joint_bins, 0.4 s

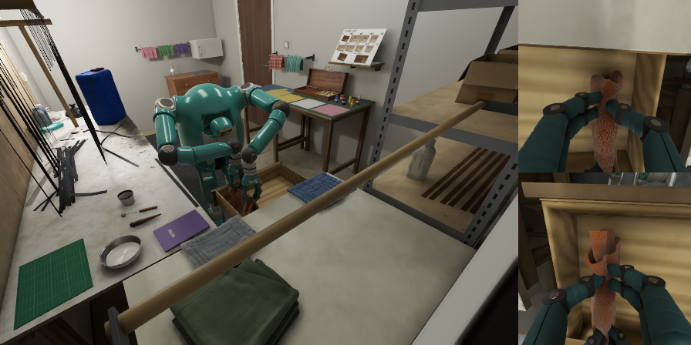R joints 73 28 -77 105 -116 91 167, 367 -20 821, 10 -9 -99, -25 96 -11, 2, tips 0 -9 143, 12 10 145, -12 10 146. L joints 93 28 -98 80 -91 59 -10, 490 5 823, 10 -7 -99, 14 -99 8, 3, tips 0 10 143, 12 -9 144, -12 -10 145. Torso joints 487. Base. Camera 1307 -341 1554, -76 36 -54, 46 88 -5

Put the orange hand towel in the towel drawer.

128 101 117 102 119 130 131 0 128 128 128 128 128 128 128 128 128 114 144 124 141 115 108 127 0 128 128 128 128 128 128 128 128 128 128 128 128 128
